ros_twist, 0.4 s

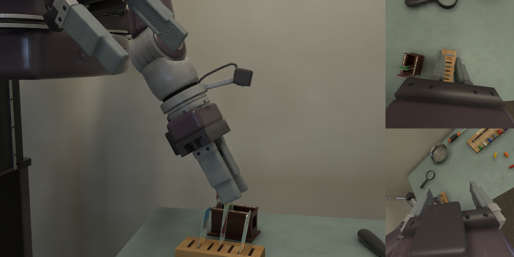R 324 -364 307, 72 -13 -69, -39 -89 -24, 94. L 405 -224 112, 49 -7 -87, -16 -99 -1, 25. Camera 470 -860 292, -19 97 -15, 98 19 0

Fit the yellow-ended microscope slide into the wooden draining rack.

right_twist: {linear: {x: 0.000, y: 0.000, z: 0.000}, angular: {x: 0.00, y: 0.00, z: 0.00}}
right_gripper: {position: 0.094}
left_twist: {linear: {x: 0.000, y: -0.003, z: -0.019}, angular: {x: 0.05, y: 0.08, z: -0.02}}
left_gripper: {position: 0.021}
